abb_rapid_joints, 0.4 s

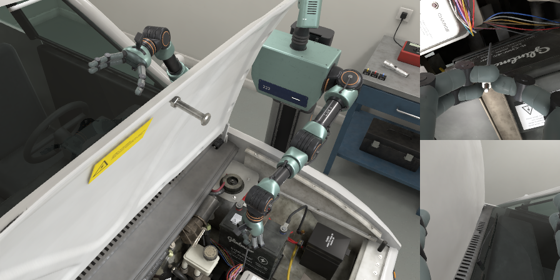R joints 79 10 72 21 -66 67, 796 -278 1475, 98 16 -7, 17 -95 26, 126, tips 0 -75 146, 12 74 147, -12 74 147. L joints 64 -6 31 -3 -90 72, 705 169 905, 8 0 -100, -41 -91 -3, 0, tips 0 10 129, 12 0 127, -12 -14 132. Torso joints 709. Camera 1393 377 2059, -63 -36 -69, -53 84 5
T_ROB_R: MoveAbsJ [79.3,10.0,72.2,21.1,-66.5,66.6], vmax, fine, tool0;
T_ROB_R: g_MoveTo 126.1;
T_ROB_R: Set_thumb [0.0,-74.9,145.6];
T_ROB_R: Set_index [11.5,73.6,146.7];
T_ROB_R: Set_middle [-11.5,73.6,146.7];
T_ROB_L: MoveAbsJ [63.6,-6.4,31.1,-3.1,-90.3,71.5], vmax, fine, tool0;
T_ROB_L: g_MoveTo 0.0;
T_ROB_L: Set_thumb [0.0,9.6,129.4];
T_ROB_L: Set_index [11.5,-0.3,127.0];
T_ROB_L: Set_middle [-11.5,-13.6,131.8];
Set_torso [709.1];

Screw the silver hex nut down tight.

T_ROB_R: MoveAbsJ [79.3,10.0,72.4,21.1,-66.6,66.7], vmax, fine, tool0;
T_ROB_L: MoveAbsJ [62.1,-6.5,38.6,-3.1,-95.4,71.2], vmax, fine, tool0;
T_ROB_L: g_MoveTo 17.0;
T_ROB_L: Set_thumb [0.0,18.0,129.2];
T_ROB_L: Set_index [11.5,-14.1,128.3];
T_ROB_L: Set_middle [-11.5,-21.1,131.3];
